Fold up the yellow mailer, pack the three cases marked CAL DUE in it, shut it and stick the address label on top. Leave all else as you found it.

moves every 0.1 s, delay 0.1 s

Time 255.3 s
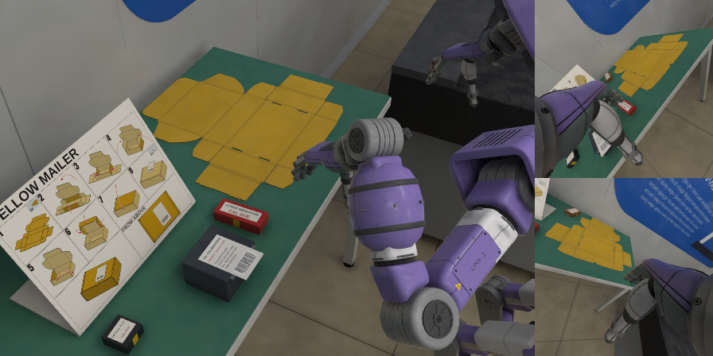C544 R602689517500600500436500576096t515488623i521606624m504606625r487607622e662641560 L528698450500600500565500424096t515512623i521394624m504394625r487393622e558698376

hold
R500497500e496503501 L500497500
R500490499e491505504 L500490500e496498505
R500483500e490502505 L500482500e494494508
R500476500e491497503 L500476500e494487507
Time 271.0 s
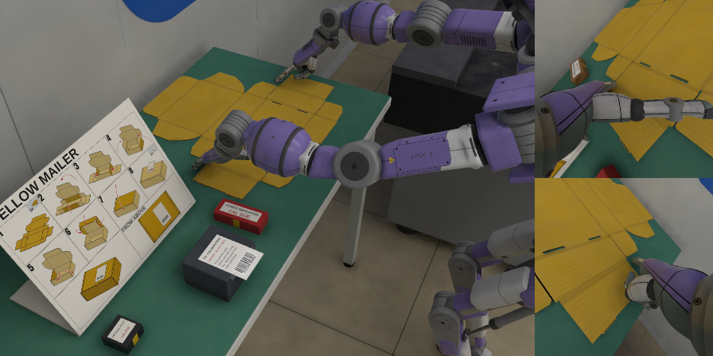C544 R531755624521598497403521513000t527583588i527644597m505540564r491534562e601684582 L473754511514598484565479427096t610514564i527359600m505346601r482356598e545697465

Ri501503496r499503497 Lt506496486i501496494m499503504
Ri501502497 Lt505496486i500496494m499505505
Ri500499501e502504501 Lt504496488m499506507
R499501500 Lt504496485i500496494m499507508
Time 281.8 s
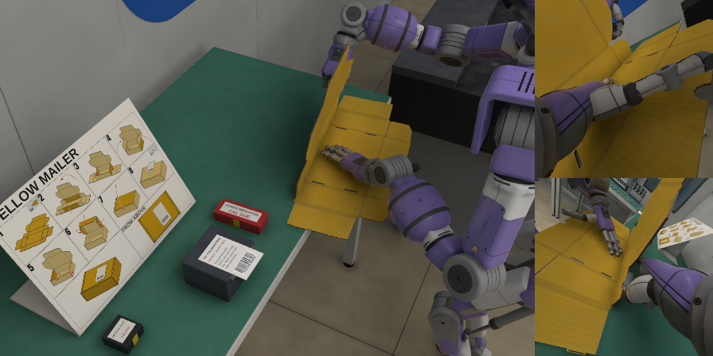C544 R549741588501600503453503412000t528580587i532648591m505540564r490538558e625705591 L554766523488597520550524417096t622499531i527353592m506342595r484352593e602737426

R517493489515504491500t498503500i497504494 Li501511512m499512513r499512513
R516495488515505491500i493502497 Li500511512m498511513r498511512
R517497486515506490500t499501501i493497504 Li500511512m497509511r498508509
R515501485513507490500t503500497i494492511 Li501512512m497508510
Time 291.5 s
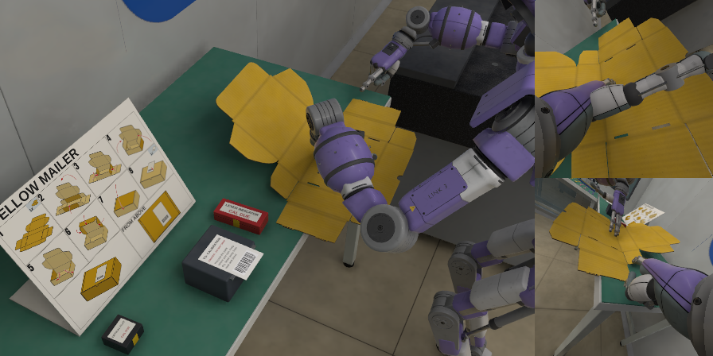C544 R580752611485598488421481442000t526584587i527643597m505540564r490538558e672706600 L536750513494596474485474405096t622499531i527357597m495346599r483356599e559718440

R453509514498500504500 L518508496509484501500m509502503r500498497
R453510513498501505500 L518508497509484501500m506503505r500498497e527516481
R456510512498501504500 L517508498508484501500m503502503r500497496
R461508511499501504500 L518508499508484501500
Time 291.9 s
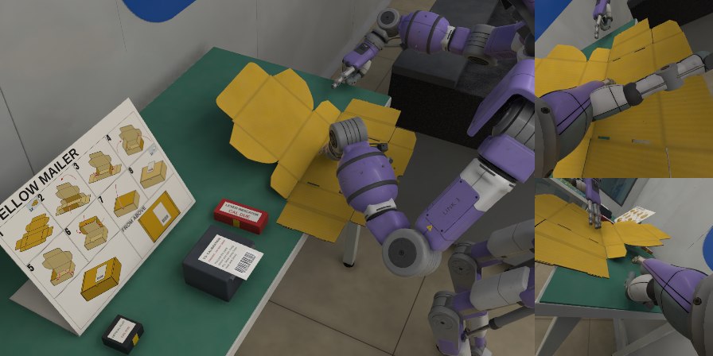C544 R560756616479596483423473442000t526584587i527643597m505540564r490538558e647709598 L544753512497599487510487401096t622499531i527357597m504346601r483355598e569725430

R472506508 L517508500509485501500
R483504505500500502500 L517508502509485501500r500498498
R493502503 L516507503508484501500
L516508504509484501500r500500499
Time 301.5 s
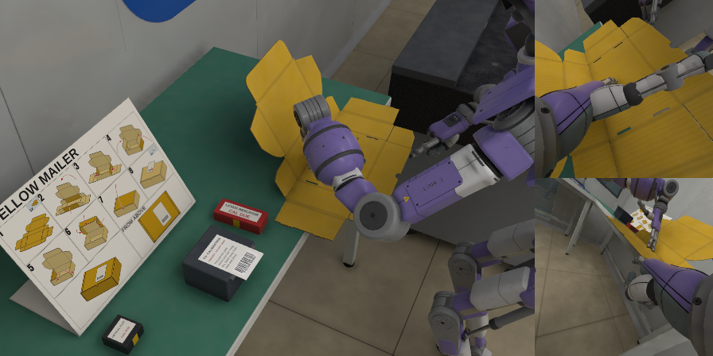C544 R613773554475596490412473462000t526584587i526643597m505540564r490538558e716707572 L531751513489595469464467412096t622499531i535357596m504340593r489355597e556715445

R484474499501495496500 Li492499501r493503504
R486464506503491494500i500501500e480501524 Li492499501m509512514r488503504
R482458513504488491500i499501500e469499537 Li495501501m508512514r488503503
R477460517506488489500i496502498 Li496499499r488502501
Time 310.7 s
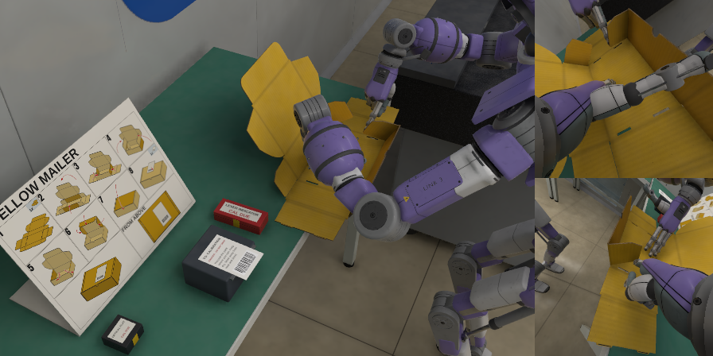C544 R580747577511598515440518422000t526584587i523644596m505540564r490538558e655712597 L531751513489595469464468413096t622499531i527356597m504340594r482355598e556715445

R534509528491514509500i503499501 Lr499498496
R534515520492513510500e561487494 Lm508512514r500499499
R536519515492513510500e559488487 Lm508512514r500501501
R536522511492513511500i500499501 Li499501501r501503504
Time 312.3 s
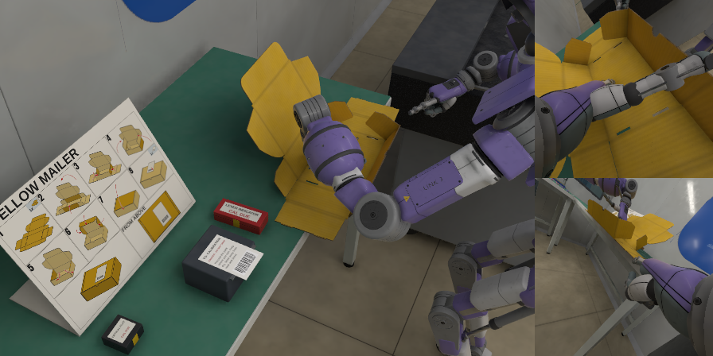C544 R619769593465593487413463468000t526584587i527643597m505540564r490538558e713712569 L531751513490594469464467413096t622499531i527354594m504340592r483352594e556715445

R500501499500501500500 Li500502502m508511513r500506507
R499501492500505500500 Li499504505r500508509
R498502485500510500500 Li498504506m508512514r500509510
R496504482500514500500 Lm508510513r499510510
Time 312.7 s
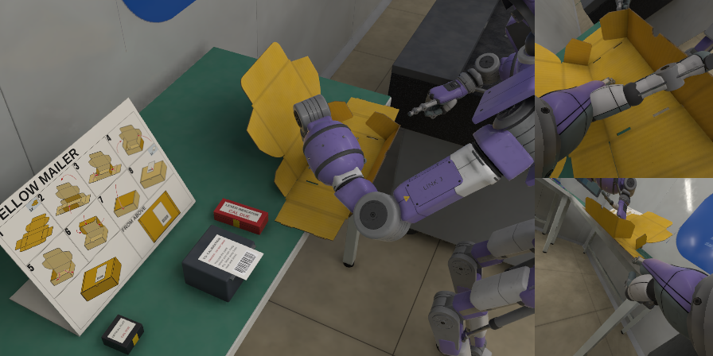C544 R619769591465593489411463473000t526584587i527643597m505540564r490538558e714712567 L531751513490595469464467413096t622499531i528355595m504340593r482354596e556715445

R493507482500518500500 Lm508509511r500510510
R490508484500519499500 Li500500499m509508510r500510510
R487508487500518499500 Lm509509511r500509509
R483507488501517500500 Li500498497r500508508
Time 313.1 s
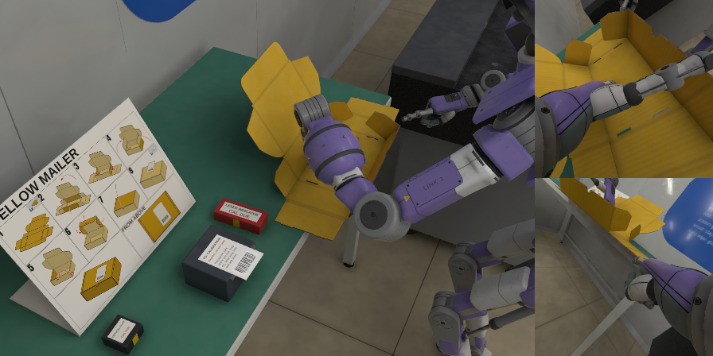C544 R616773584465593499407464498000t526584587i527643597m505540564r490538558e718713557 L531751514489595469464468413096t622499531i527357597m504341594r482356598e556715445

R480505491501515500500 Li501496494r501507507
R477501498500509500500 Lm509510512r501506506
R477495502 Li501496494r501505506
R486483502500499500500 Lm509512513r501505505
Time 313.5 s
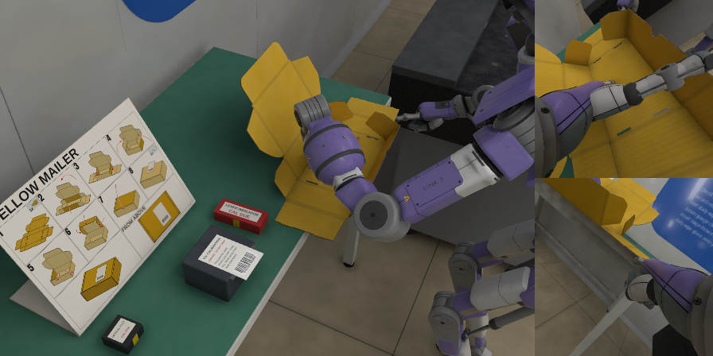C544 R607774581465593505408464514000t526584587i527643597m505540564r490538558e712723544 L531751514489595469464468413096t622499531i527355596m504340594r482356598e556715445

R493473500500496501500 Li500498497m509512514r501504505
R493469500500490502500 Lr500504505
R490469501500485503500i499501499e504487540 Lr500504504
R488472501500482504500i499501498e500485545 Lm508512514r499500500
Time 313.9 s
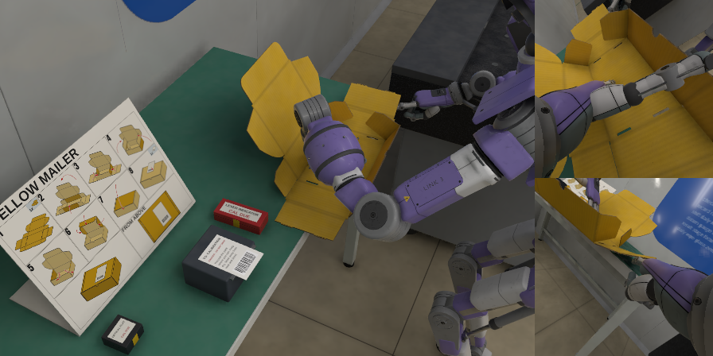C544 R603762581462593502407462504000t526584587i527643598m505540564r490538558e710723549 L531751513489595469464467412096t622499531i527355596m505340594r483355598e556715445

R488476501500482503500i499502497e496485544 Li500498497r498496494
R487480502500482502500i501502497e490487541
R487484501499481502500i502504496e485491536 Lr498496494
R486487500499482501500i503503497 Lm508512514r498496494
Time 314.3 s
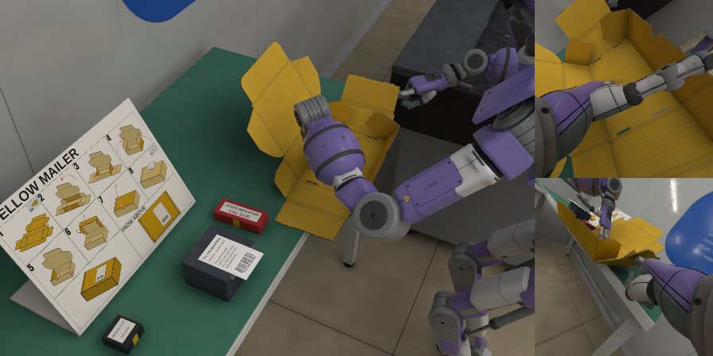C544 R597752581460591491411459479000t526584587i525643597m505540564r490538558e708717568 L531751513489594469464467413096t622499531i527356596m504340593r482354596e556715445

R485488499500482500500i504502498 Li500496495m507512514
R483490498500481499500i504500499 Li501496494r499496494
R482492495500482499500i503499500 Li501496494m507512514r500496494
R480493491501482498500i502498502 Li500499498r501496494
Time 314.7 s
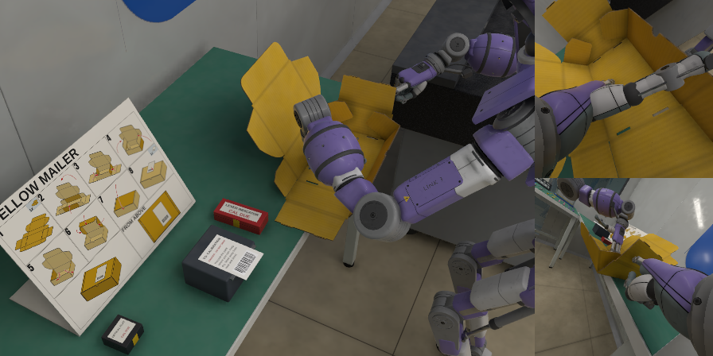C544 R591747580464591480421459455000t526584587i529645595m505540564r490538558e698715582 L531751513490594469464467413096t622499531i527353593m504340592r481352594e556715445

R478496486503482496500i499497503 Li500499499m507512514r502496494
R476498484504483496500i497497504 Li500500499m507511514r501500500
R477499484503485496500i495497504 Li500500499m508511513r500502503
R483498489502488497500i495498503 Lr499503504
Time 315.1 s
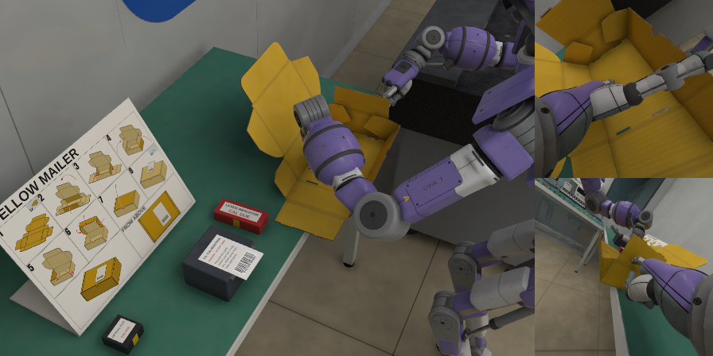C544 R582745574475594475434465434000t526584587i527642598m505540564r490538558e681716591 L531751513490594469464467413096t622499531i527354594m504339591r483350591e556715445

R492498498502492498500i496501500 Li500497495
R505497512502495498500i499504495 Li501496494m508510513
R516497524502496498500i503507491 Lm508509511r499503504
R523500531501496499500i507505493 Li501496494m508508511r499505506
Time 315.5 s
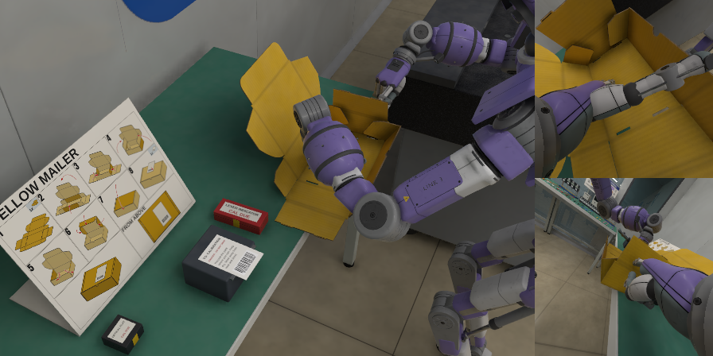C544 R581744575481595475441469425000t526584587i523643598m505540564r490538558e672715593 L531751513490594469464467413096t622499531i527354594m504339591r482351593e556715445

R525504531500496500500i510505492 Li500498497r500506507
R521505525500497500500i509501497 Li500500499m508508511
R514505516i505497503 Li500501501m508510512r501507508
R506504507i498495507 Lm508511514r501508509
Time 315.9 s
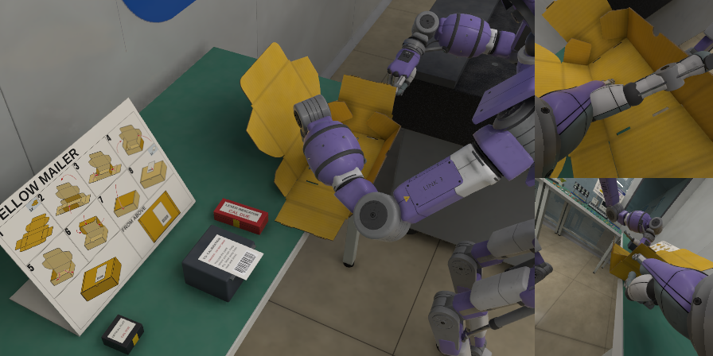C544 R591745587482595475445469423000t526584587i534647590m505540564r490538558e678711596 L531751513490594469464467413096t622499531i527354594m504339592r482353595e556715445

Ri494497506 Lm508512514r501509510
Ri494499503 Li500496494r502509510
Ri496500501 Lm508512514r502508509
R501499500501499499500t495481521i495482516m500497519r500496519 Li500497496m508511513r502506506
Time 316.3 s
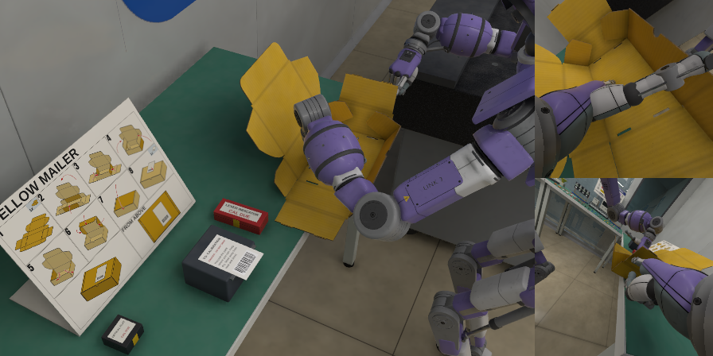C544 R592746588482595475445469423000t526584587i528644597m505540564r490538558e679711596 L531751514489595469464468413096t622499531i527355595m504341594r482355598e556715445

R507495498502499498500t489439537i493451528m499517554r499515553 Li500499498m508510512r501503503
R514490496503499497500i495452524m499532558r497535559 Li500500499m508509511r501500499
R520483494505498496500i497463511 Li501500500
R521475492508498495500t498483503i499480502m499519511 Li500498498r501502501
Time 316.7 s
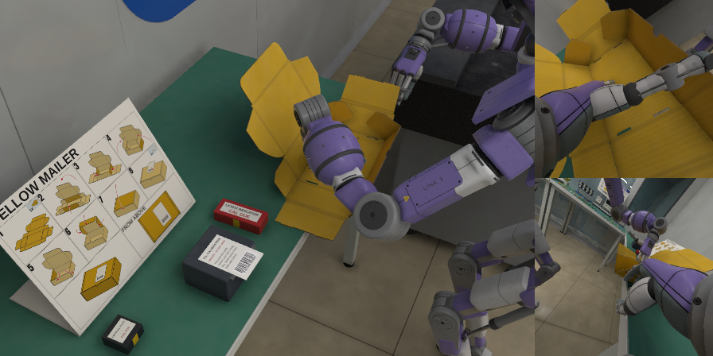C544 R596742587486597478445474420032t516531623i521597624m504560621r488558616e682708597 L531751513489595469464467413096t622499531i527355596m505340593r483354596e556715445

R510467489509498494500i500486501r500506502 Li501496494r500503504
R496460487509499493500t500494500i500487500 Li500499498m507511514r500505506
R483460484509500493500t500501500i500488500 Li500503503r500505506
R475465480509500493500i500495500 Li499504505r500506507
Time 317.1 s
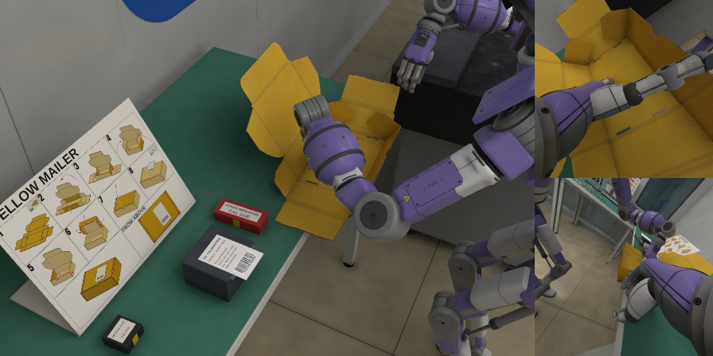C544 R599727582495600493445491417039t515520624i521577626m504570625r488570621e684698602 L531751513490594469464467413096t622499531i527353592m504340592r482354596e556715445

R466474477509501494500i500495500 Lr500505506
R459484475507502495500t500506499i500497499m500498499 L502508496m507512514
R457492472506502496500t500501500i500497500m501500500 L501501495r500505506
R458499470505502497500 L499491495m507512514
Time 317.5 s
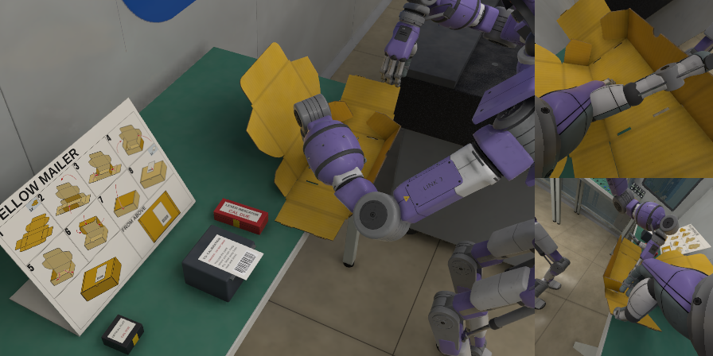C544 R584717572505600505444507418030t515525624i521570625m504570625r488570621e660699605 L531751513490594469464467413096t622499531i527356597m505341594r482355598e556715445

R461508468504501498500m500501500 L497481493494500501500m503512513
R463515467503500499500 L495475489497498500500m495511512r499499499e488483492
R466518467502500499500 L492482480500496499500m493501502r500497496e491484480
R466521466502500499500 L489492471502494499500m495495495r500496495
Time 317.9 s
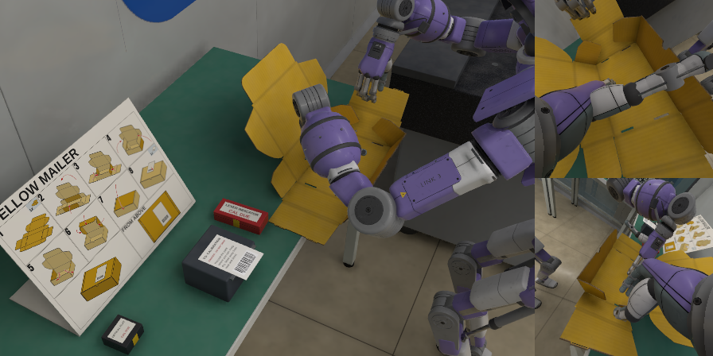C544 R567721558509599511443514419031t515524624i521570626m504570625r488570621e637703599 L530742509490593465465464414096t622499531i526357597m508354610r482358602e552711444

R468523467502500500500 L486500461504493499500m498493493
R471526470501500500500 L482502453504492499500
R478532476501500500500 L481503450505492499500m500498497
R486537482 L482503452505492499500m500499499
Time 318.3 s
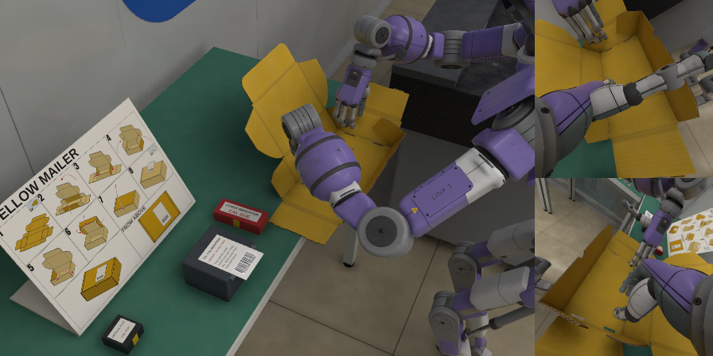C544 R554732545511598514443518420031t515524624i521570626m504570625r488570621e622707589 L523742491495595470475470408096t622499531i526357597m505347603r482355598e554708428

R493538487 L482503452505491499500
R496535491 L481503452505491499500
R498527496 L482503456504492499500
R500521499 L481504462504492499500
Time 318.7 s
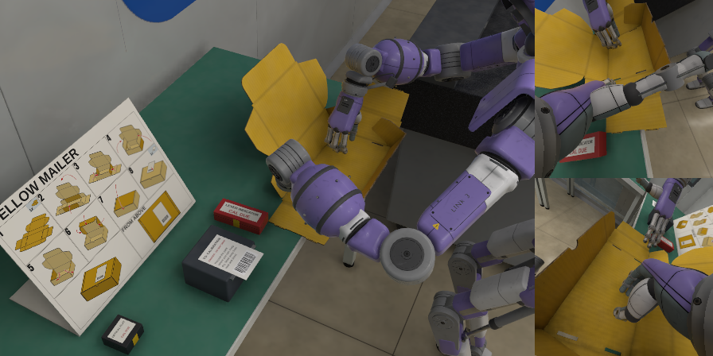C544 R551747539511598515443518420031t515524624i521570626m504570625r488570621e621712583 L515744470500598478487478403096t622499531i526357597m505346602r482355598e561704411

R501517500 L478505480503492500500
R500514500 L473507497501493500500
R501512502 L469509512500494500500
Ri500505501m500501501 L469510519499494500500
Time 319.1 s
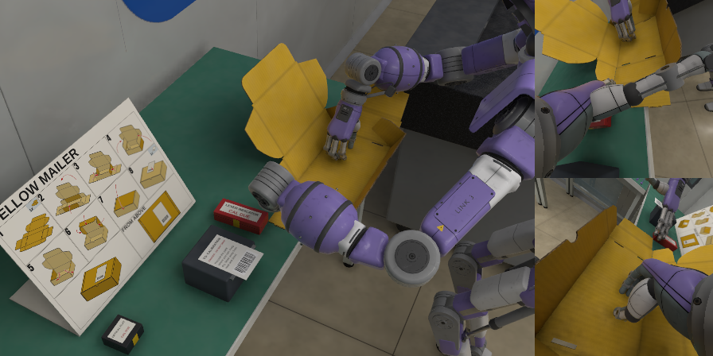C544 R550751538509599513443516419028t515524624i521566624m504569624r488570621e623715581 L505746464503598482498482402096t622499531i526357597m505346602r482355598e561702408

R502511504i500507502 L475508518499496501500
Ri500508502m500502502 L483505513499497501500
Ri500509502m500503502 L491502507
Ri500510503
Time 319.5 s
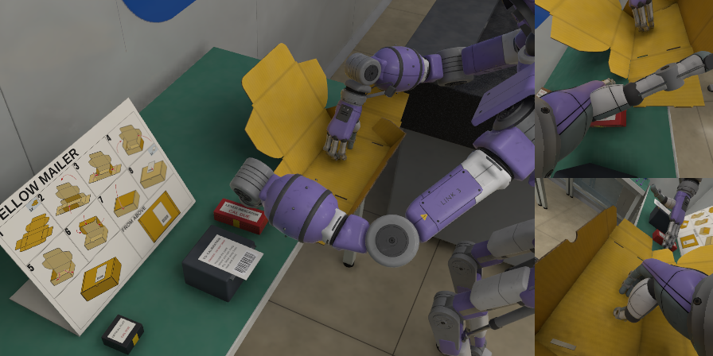C544 R550752538509599513443516419028t515524624i521565624m504569624r488570621e623715581 L496749470505598482504481402096t622499531i526357597m505346602r482355598e555704420

Ri500511503m500504503
Ri500512503 L500501501
hold
Ri500513502
Ri500514502m499504502 L498501501
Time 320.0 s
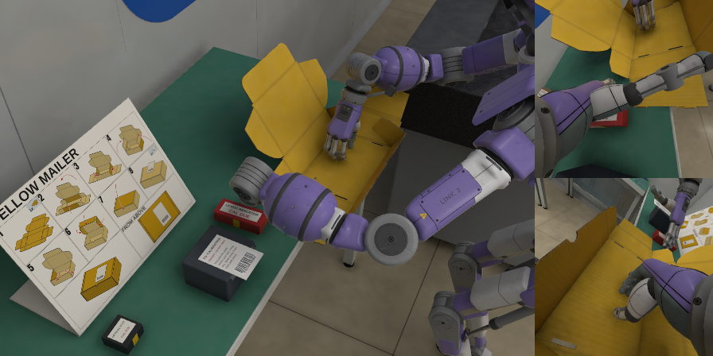C544 R550751538509599513443515419029t515524624i521566625m504569625r488570621e623715581 L496749470504598481504481402096t622499531i526357597m505346602r482355598e555704420

Ri500515502
hold
Ri500516502m499504502
Ri500517502m499504503
hold
Ri500518502m500505503 L498502504501502500500
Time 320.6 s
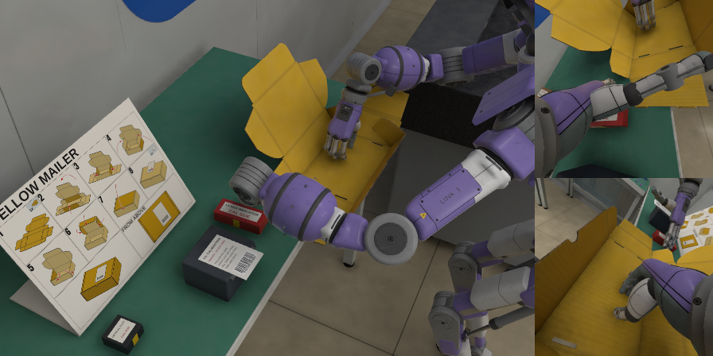C544 R550751539509599513443515419030t515524624i521567625m504570625r488570621e623715581 L495749470504598481504481402096t622499531i526357597m505346602r482355598e554704421

Ri500519502 L496504510502506501500
L494506517502511501500
Ri500519502 L492507523503515502500
Ri500520502 L497507521503514502500
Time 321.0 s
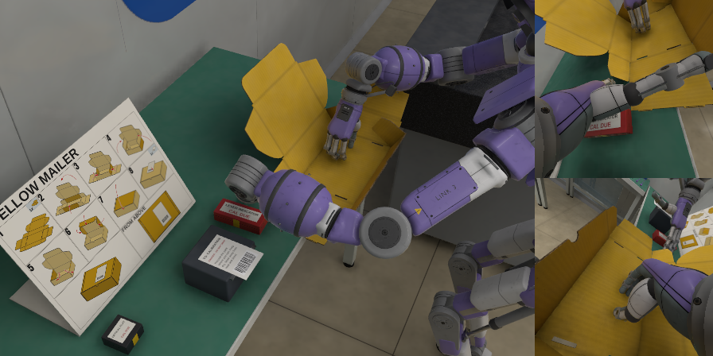C544 R550751539509599513443515419030t515524624i521568625m504570625r488570621e623715581 L494751476501599484492484402096t622499531i526357597m505346602r482355598e553704425

L505506512503510501500
L516504502502506500500i501500500
Ri499521501m499504502 L526502494502502500500i502499499
L531497492501501500500i503499499
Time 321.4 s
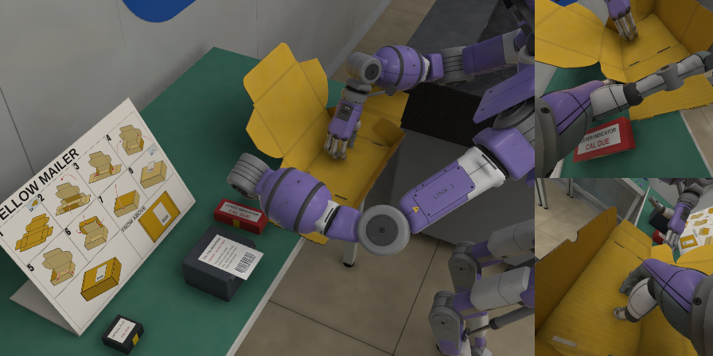C544 R550751539509599513443515419031t515524624i521568625m504571625r488570621e623715582 L498752480497599488479488403096t622499531i526357597m505346602r482355598e553706428

L532491494498500500500i503499499
Ri500521501 L533487500496500500500
Ri500521501 L532487506495500500500
L531488513495500500500i501500500
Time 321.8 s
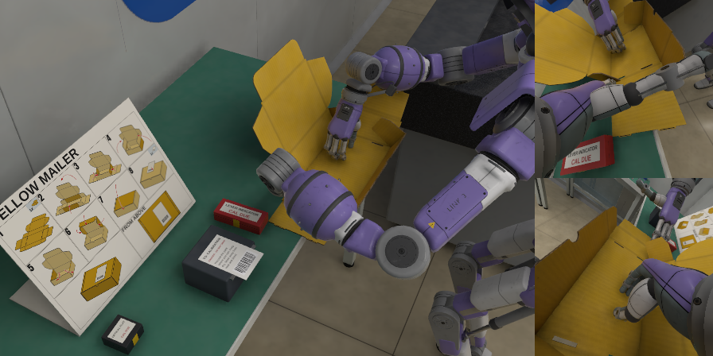C544 R550751539509599513443515419031t515524624i521569625m504571625r488570621e623715582 L513748478496599485479484403096t622499531i528356597m505346602r482355598e560707416

Ri500521501 L528491518496500500500i500501500
Ri501521501 L524495524496501500500i499500499
Rm499503502 L519500529496501500500i498500500m501499498
Ri501522501 L511505531497500500500m501498497
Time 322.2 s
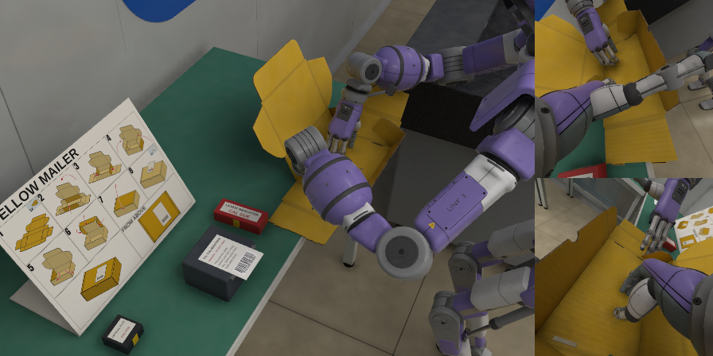C544 R550751539509599513443515419032t515524624i521570625m504571625r488570621e623715582 L525744487494597478479477405096t622499531i527357597m504347603r482355598e561708416

L504511529498500500500m501498496
L502511521499501500500m500499498
L503506507500503500500m500500501r500499499
L508501493500506500500
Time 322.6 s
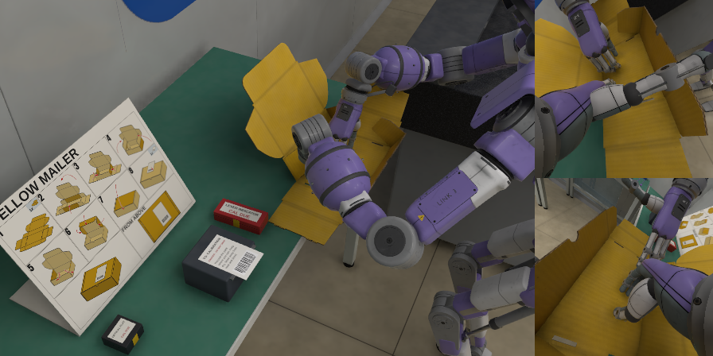C544 R550751539509599513443515419032t515524624i521571625m504571626r488570621e623715582 L528748497494597475479474406096t622499531i526357597m505346600r483355598e558712425

L515498482499509500500m499501502r500499499
L517496475499511500500r499500499
Rm500503501 L517496474499511499500r499500500
L507497471499509499500
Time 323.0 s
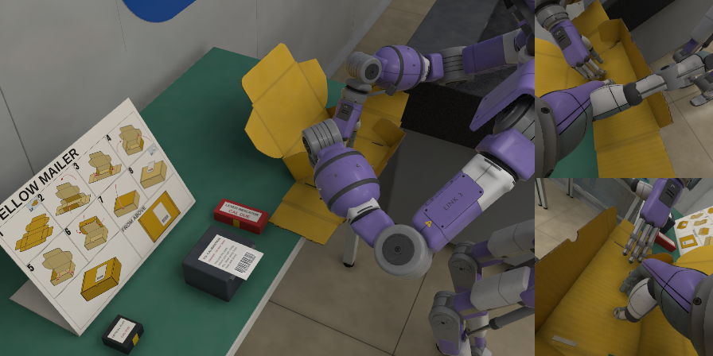C544 R550751539509599513443515419032t515524624i521571625m504571626r488570621e623715582 L535746488490596475466473410096t622499531i526357597m504346602r482355597e561710418

L493499467499506500500r500500501
Ri500520502m500502501 L482500461500503500500r501501501
L476501456500502499500
L473501453499503499500
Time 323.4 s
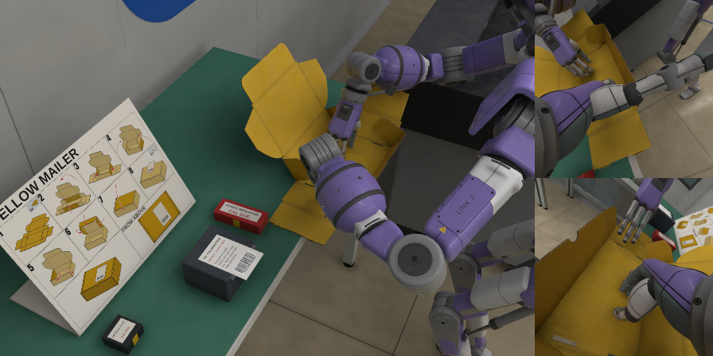C544 R550751539509599512443515419032t515524624i521571625m504571626r488570621e623715582 L532745473487596476458473413096t622499531i526357597m504346602r482355598e564704407

Ri500520501 L474501455499503500500
Rm500501501 L483502458
L498503464500499500500
L512503471500497500500e515467472
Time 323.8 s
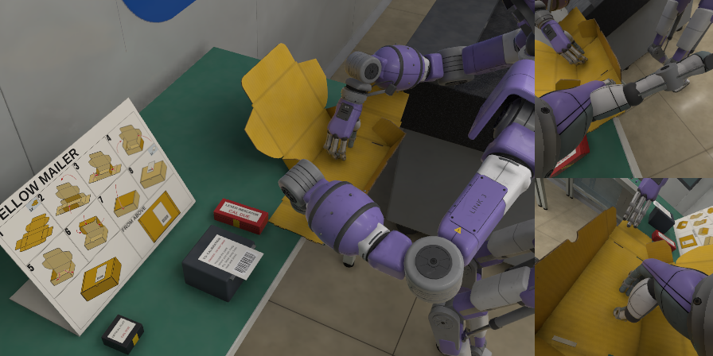C544 R550751539509599512443515419032t515524624i521570626m504571626r488570621e623715582 L524746453487596476456473414096t622499531i526357597m504346602r483355598e567695397

Rm500501500 L523504478499495500500e512445471
L529504484499495499500e504421479
Ri499520500m501500500 L534504487500494499500e497408494
L537505488501492499500e497417506
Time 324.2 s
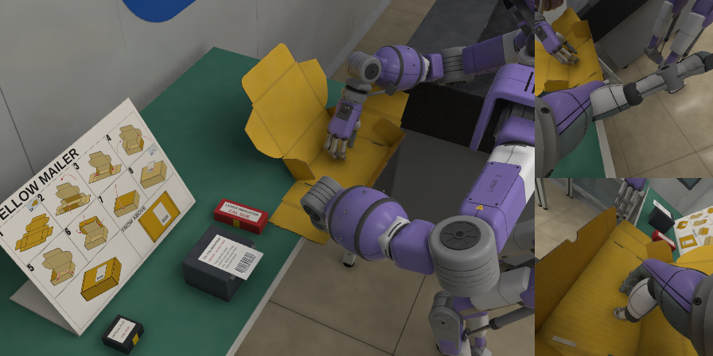C544 R550751539509599512443515419032t515524624i521570626m504571626r488570621e623715582 L534747444488596475462472412096t622499531i526357597m504346602r483355597e572672386

L536505501501490499500
Rm499500500 L530503516501489499500
L522504524502489499500
L508503524503491499500
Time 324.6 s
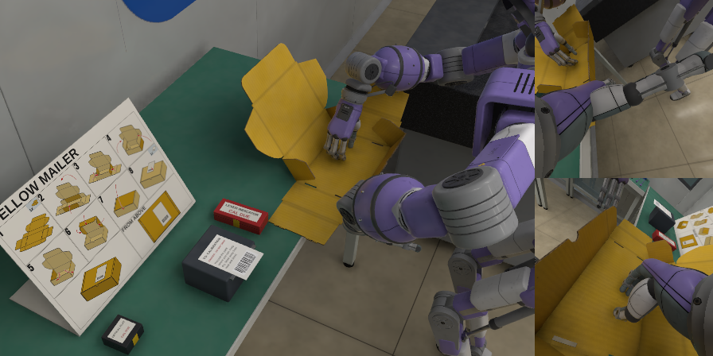C544 R550751539509599513443515419032t515524624i521571625m504571625r488570621e623715582 L550749447493596474475473407096t622499531i526357597m504346602r483355597e570648388

Ri500520502 L493503522504494498500
Rm500500501 L482502521505495499500
L476500520504498499500r499500500
L475497519501502500500e513586500
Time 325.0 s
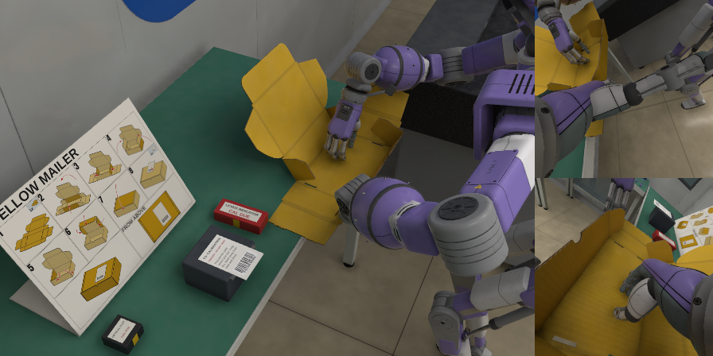C544 R550751539509599512443515419032t515524624i521570625m504570625r488570621e623715582 L546750456496598479484479404096t622499531i526357597m504346602r484356598e570660386

L474495521500504500500r496499499
L476494528500507500500r496498497
L481495533500509500500r496497497
Rm501501500 L488496536500510501500m499499498r501499500
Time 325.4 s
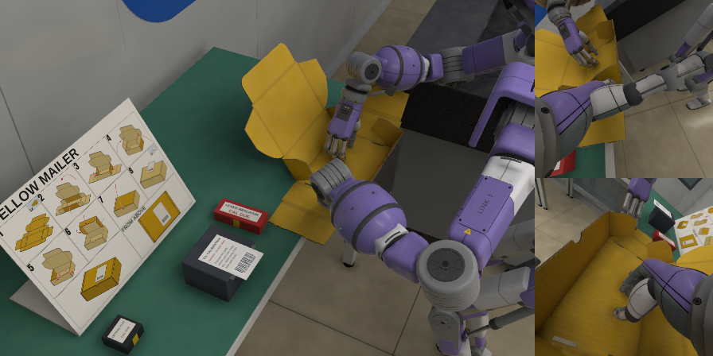C544 R550751539509599513443515419031t515524624i521570625m504570626r488570621e623715582 L536747467496598481476480405096t622499531i526357597m505348603r480355596e571692392

L495498537500510501500m499497496
L504503534500511500500m499496495r503502502
L511507528500511500500i501498498m500499499r501498498
L515510519500509501500i502497497m500501502
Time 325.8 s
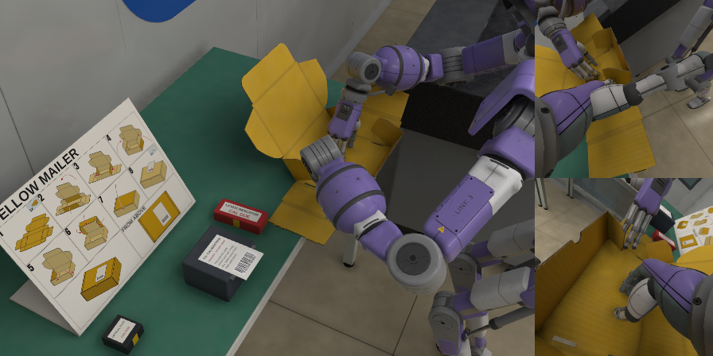C544 R550751539509599512443515419032t515524624i521570625m505571625r488570621e623715582 L536747482492598482461480410096t622499531i526357598m504345599r482356599e564704407

L515510512500506500500i503497497r500496495
Rm499500500 L504504509499503500500i503499498m501501502
L491496509499499500500i503496494r500499499
L480490512499496501500i501496494m501500500
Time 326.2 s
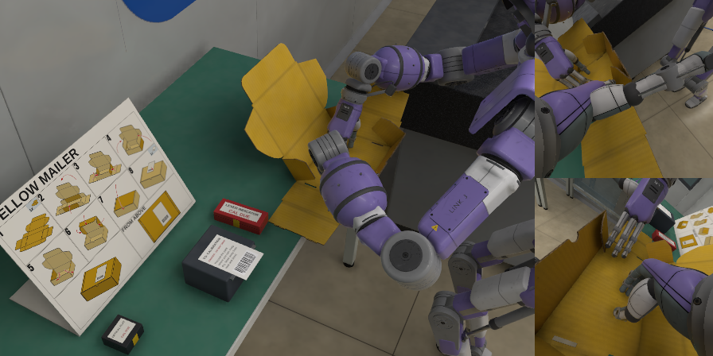C544 R550751539509599512443515419032t515524624i521570625m504571625r488570621e623715582 L540749487490598481455479414096t622499531i528356596m504346602r482353595e563708412

L475485514498495500500i499496494m500499498e483494520
L480479511499494497500e484491516
L489474505500492493500i498500499m500497496
L496469500501490490500i499500500
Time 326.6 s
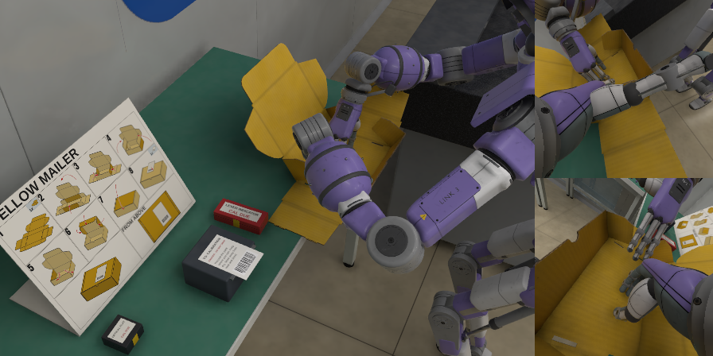C544 R550751539509599512443515419032t515524624i521570625m504571625r488570621e623715582 L532741492495598479462479410096t622499531i528353593m505348604r482353595e557706419

L499467498502490489500m500496495
L500475498502493491500i500499499
L499484500501495494500m500499498
L499492500i500500499m500501501
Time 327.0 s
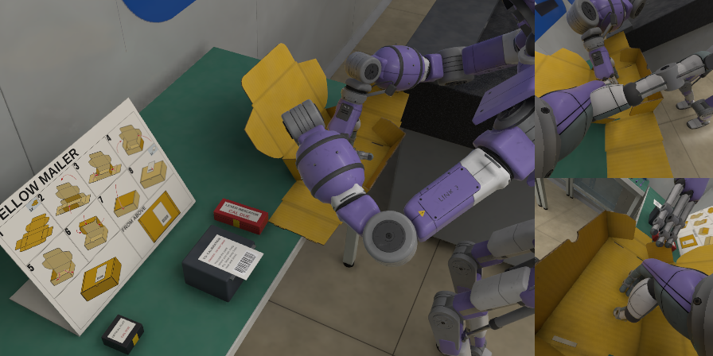C544 R550751539509599512443515419032t515524624i521570625m504571625r488570621e623715582 L533729491511598482471486405096t622499531i527354594m505344599r482353595e554703420

L499499500i500501501m499500500
Li500502503m500497497
hold
Lt497505517i500502502m500500499
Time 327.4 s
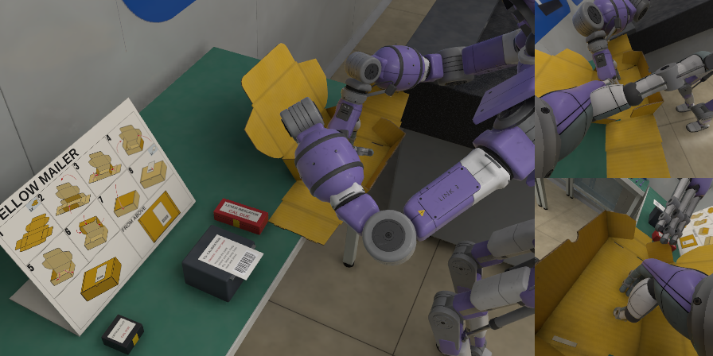C544 R550751539509599512443515419032t515524624i521570625m504571625r488570621e623715582 L533728491512598482472486405096t622499531i527355595m504344600r482353595e553702420

Lt495501527i500500499m500503503
Lt495495528i500500499
Lt493496523i501500500
Lt492501520i500500501
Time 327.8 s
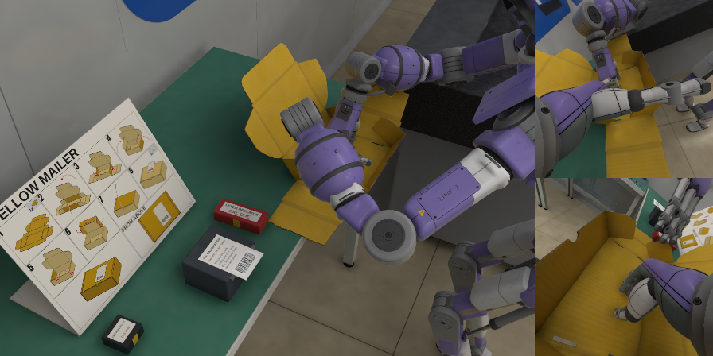C544 R550751539509599512443515419032t515524624i521570625m504571625r488570621e623715582 L533728491512598482472486405096t617499559i527356596m504347602r482353595e554702420

Lt491505516
Lt490506514
Lt490505513i500500499
Lt490505512i500499498
